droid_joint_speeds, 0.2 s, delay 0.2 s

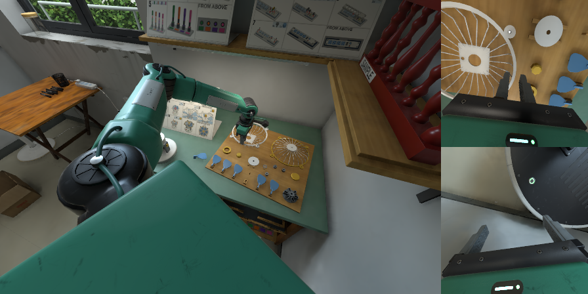R joints -52 10 -5 78 8 -26 44, -81 -305 435, 0 1 -100, 64 77 1, 110. L joints 86 55 -111 89 -92 66 -39, 602 394 857, 0 0 -100, -96 -29 0, 20. Torso joints 684. Base. Head 46 49. Camera 106 57 1472, 46 47 -75, 72 -70 0

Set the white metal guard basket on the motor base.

[0.00, 0.00, 0.00, 0.00, 0.00, 0.00, 0.00, 0.00, -0.04, -0.02, 0.00, -0.03, -0.01, -0.03, 0.00, 0.82, 0.000, 0.000, 0.000, 0.00, 0.00, 0.00]
